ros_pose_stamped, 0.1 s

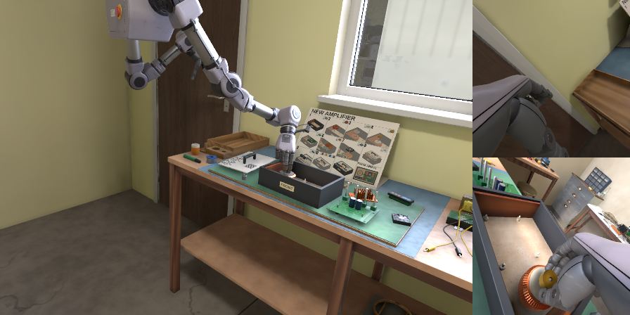R 460 -386 77, 0 0 -100, -69 -72 0, 27, tips 15 25 124, 22 67 125, 5 67 125, -12 43 56, -28 40 51. L 440 320 353, 0 0 -100, -100 0 0, 96, tips 15 12 123, 26 -105 124, 5 -106 125, -16 -106 122, -40 -102 103. Base. Camera -432 -1283 536, 55 77 -32, 83 -56 7
right_pose: {position: {x: 0.4605, y: -0.3856, z: 0.0772}, orientation: {x: -0.927, y: 0.374, z: -0.001, w: 0.001}}
right_gripper: {position: 0.0270}
right_thumb: {thumb_x: 0.0149, thumb_y: 0.0248, thumb_z: 0.1243}
right_index: {index_x: 0.0223, index_y: 0.0669, index_z: 0.1251}
right_middle: {middle_x: 0.0050, middle_y: 0.0666, middle_z: 0.1251}
right_ring: {ring_x: -0.0117, ring_y: 0.0425, ring_z: 0.0558}
right_little: {little_x: -0.0277, little_y: 0.0401, little_z: 0.0505}
left_pose: {position: {x: 0.4401, y: 0.3200, z: 0.3533}, orientation: {x: 0.708, y: -0.707, z: -0.001, w: 0.001}}
left_gripper: {position: 0.0960}
left_thumb: {thumb_x: 0.0150, thumb_y: 0.0120, thumb_z: 0.1231}
left_index: {index_x: 0.0259, index_y: -0.1055, index_z: 0.1244}
left_middle: {middle_x: 0.0050, middle_y: -0.1062, middle_z: 0.1253}
left_ring: {ring_x: -0.0161, ring_y: -0.1063, ring_z: 0.1217}
left_little: {little_x: -0.0397, little_y: -0.1020, little_z: 0.1032}
base: {forward: 0.0000, left: 0.0000, turn_left: 0.000}

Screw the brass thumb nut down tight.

right_pose: {position: {x: 0.4605, y: -0.3856, z: 0.0770}, orientation: {x: -0.959, y: 0.283, z: -0.001, w: 0.001}}
right_gripper: {position: 0.0287}
right_thumb: {thumb_x: 0.0147, thumb_y: 0.0246, thumb_z: 0.1238}
right_index: {index_x: 0.0222, index_y: 0.0674, index_z: 0.1253}
right_middle: {middle_x: 0.0050, middle_y: 0.0680, middle_z: 0.1250}
right_ring: {ring_x: -0.0116, ring_y: 0.0426, ring_z: 0.0557}
right_little: {little_x: -0.0275, little_y: 0.0402, little_z: 0.0505}
left_pose: {position: {x: 0.4396, y: 0.3203, z: 0.3534}, orientation: {x: 0.708, y: -0.707, z: -0.001, w: 0.001}}
left_index: {index_x: 0.0259, index_y: -0.1054, index_z: 0.1244}
base: {forward: 0.0001, left: -0.0002, turn_left: 0.000}
